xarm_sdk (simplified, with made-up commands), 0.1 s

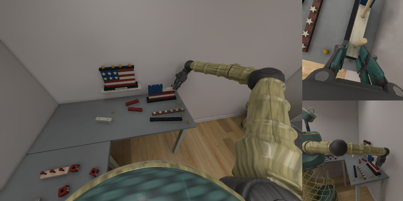R 872 -408 139, 1 42 -91, 100 -2 0, 30. Base. Head -12 44. Camera 131 -18 726, 71 -15 -69, -20 -98 0
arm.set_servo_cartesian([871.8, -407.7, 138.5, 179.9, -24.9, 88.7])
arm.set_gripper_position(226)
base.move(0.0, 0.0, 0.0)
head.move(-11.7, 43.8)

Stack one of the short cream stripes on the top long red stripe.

arm.set_servo_cartesian([872.3, -407.5, 120.8, 179.8, -24.8, 88.5])
arm.set_gripper_position(1)
